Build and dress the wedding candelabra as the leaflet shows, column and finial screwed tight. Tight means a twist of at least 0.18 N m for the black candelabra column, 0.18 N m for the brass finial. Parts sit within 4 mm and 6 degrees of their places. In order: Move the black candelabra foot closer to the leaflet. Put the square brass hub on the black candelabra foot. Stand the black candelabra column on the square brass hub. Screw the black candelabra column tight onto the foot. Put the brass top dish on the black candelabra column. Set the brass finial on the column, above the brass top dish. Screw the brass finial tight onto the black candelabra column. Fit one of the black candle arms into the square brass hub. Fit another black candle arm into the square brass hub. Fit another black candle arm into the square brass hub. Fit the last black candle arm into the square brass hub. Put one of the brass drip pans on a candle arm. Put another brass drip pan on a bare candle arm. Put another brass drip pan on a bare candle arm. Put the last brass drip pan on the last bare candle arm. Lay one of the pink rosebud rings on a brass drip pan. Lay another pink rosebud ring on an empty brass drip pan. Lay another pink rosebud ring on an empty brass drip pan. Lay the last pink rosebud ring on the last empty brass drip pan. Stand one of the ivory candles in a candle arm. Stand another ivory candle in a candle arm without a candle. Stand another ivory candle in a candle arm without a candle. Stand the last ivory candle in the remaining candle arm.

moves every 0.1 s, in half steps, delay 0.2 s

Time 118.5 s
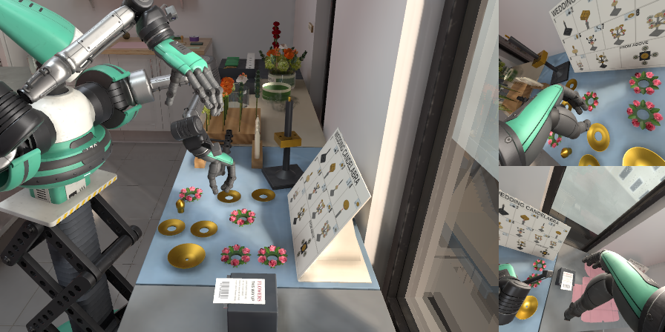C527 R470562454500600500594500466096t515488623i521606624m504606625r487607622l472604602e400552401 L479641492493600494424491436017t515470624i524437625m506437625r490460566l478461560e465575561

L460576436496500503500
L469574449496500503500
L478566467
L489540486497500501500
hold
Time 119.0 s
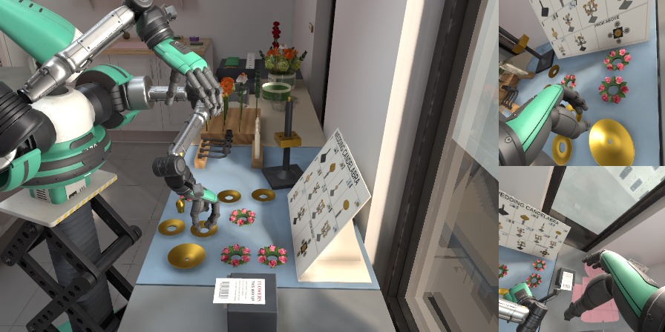C527 R470562454500600500594500466096t515488623i521606624m504606625r487607622l472604602e400552402 L469661475490599492424488436017t515470624i524437625m506437625r490460566l478461560e466586542

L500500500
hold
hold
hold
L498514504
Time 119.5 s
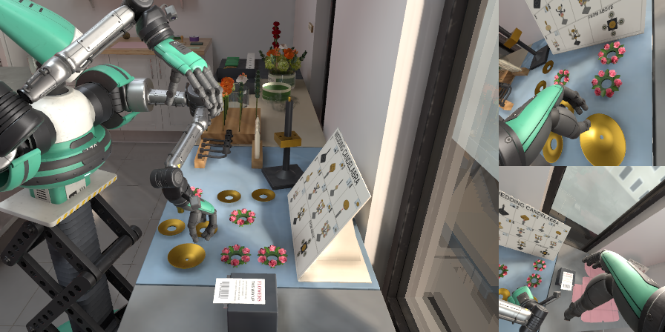C527 R470562454500600500594500466096t515488623i521606624m504606625r487607622l472604602e400552402 L467666473490599491424487436017t515470624i524437625m506437625r490460566l478461560e466589540

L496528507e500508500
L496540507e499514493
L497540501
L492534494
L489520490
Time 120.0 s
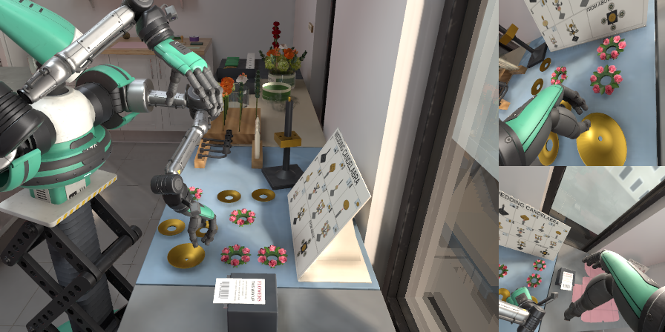C527 R470562454500600500594500466096t515488623i521606624m504606625r487607622l472604602e400552402 L467672474490599491424487436017t515470624i524437625m506437625r490460566l478461560e466590539

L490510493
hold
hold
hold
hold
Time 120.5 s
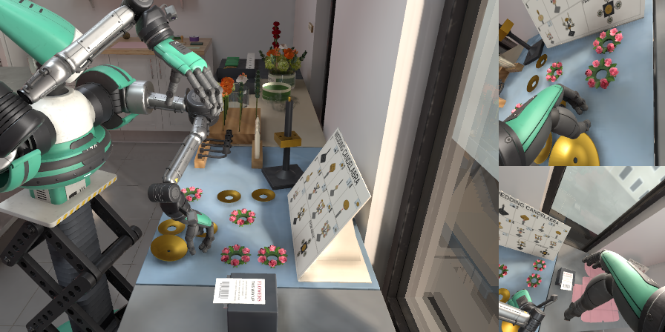C527 R470562454500600500594500466096t515488623i521606624m504606625r487607622l472604602e400552402 L465676472490599491424487436018t515470625i524437625m506437625r490460566l478461560e465594537

L500480500
L500462500
L500450500
L499454502
L499470502
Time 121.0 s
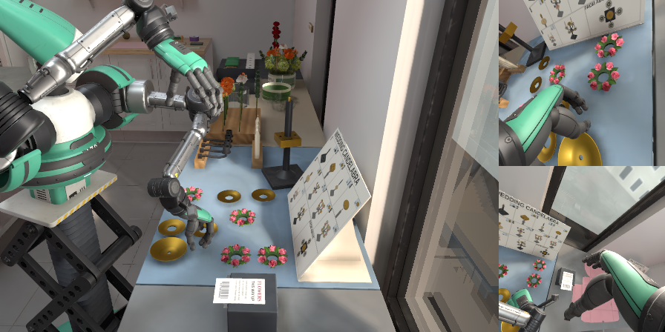C527 R470562454500600500594500466096t515488623i521606624m504606625r487607622l472604602e400552402 L465670472490599491424487436018t515470625i524437625m506437625r490460566l478461560e465591538

L500490500
hold
hold
hold
L488498507500510500500
L476496513500518500500e502486514
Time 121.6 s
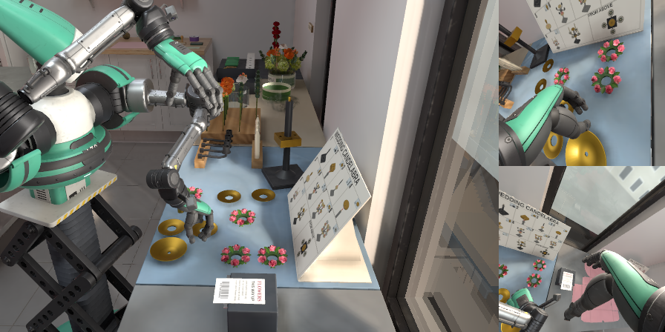C527 R470562454500600500594500466096t515488623i521606624m504606625r487607622l472604602e400552402 L465666472490599491424487436018t515470625i524437625m506437625r490460566l478461560e466589539

L467494517500524500500e503482517
L463494520500528500500
L466500519500526500500
L474502516500522500500
L485504508
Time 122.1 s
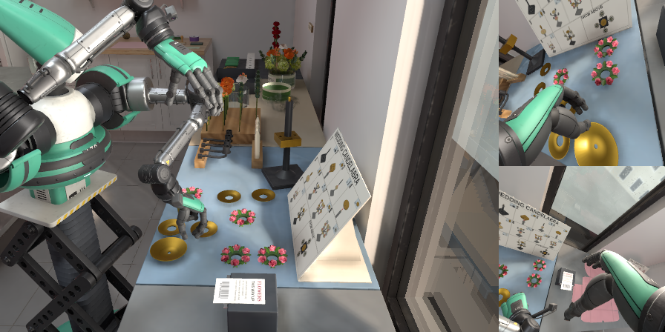C527 R470562454500600500594500466096t515488623i521606624m504606625r487607622l472604602e400552402 L459665475489599493415486449018t515470625i524437625m506437625r490460566l478461560e466587542

L494500504500506500500
hold
hold
hold
L497516501
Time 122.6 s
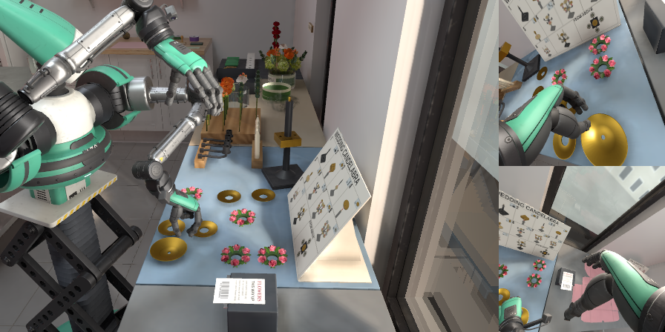C527 R470562454500600500594500466096t515488623i521606624m504606625r487607622l472604602e400552402 L455666478488599494410487459018t515470625i524437625m506437625r490460566l478461560e466586544

L496532503
L496542503
L496540500
L491532496
L487522494
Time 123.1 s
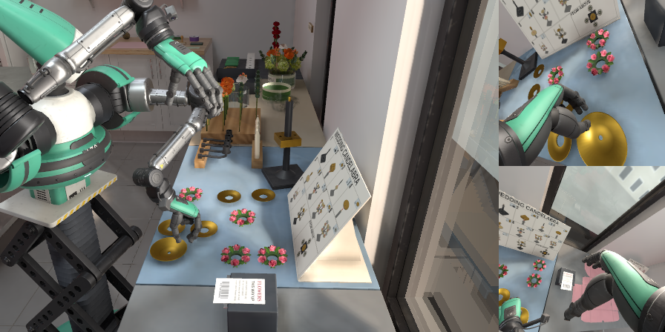C527 R470562454500600500594500466096t515488623i521606624m504606625r487607622l472604602e400552402 L455672478488599494410486459018t515470625i524437625m506437625r490460566l478461560e466589543

L489510495e497502487
hold
hold
L499500502
hold
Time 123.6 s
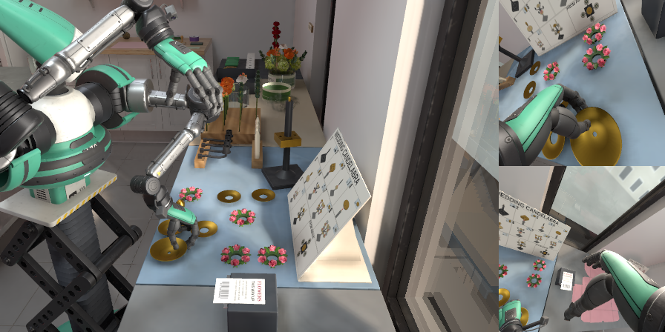C527 R470562454500600500594500466096t515488623i521606624m504606625r487607622l472604602e400552401 L453676477488599494410487459018t515470625i524437625m506437625r490460566l478461560e466592540

hold
Lt500494500i500504500m500504500
hold
Li500504500m500504500
Lt500495500i500505500m500505500
Lt500495500i500505500
